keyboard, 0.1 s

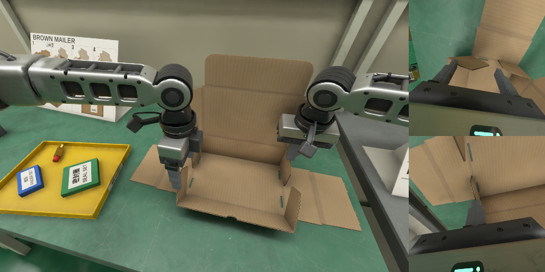R 228 354 328, 4 99 16, -97 0 23, 0. L -49 347 280, 0 100 0, 24 0 97, 85. Base. Head 12 41. Camera 443, 0 66 75, 100 0 0

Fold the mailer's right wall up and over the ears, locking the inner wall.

L> d3 f4 w18 x1
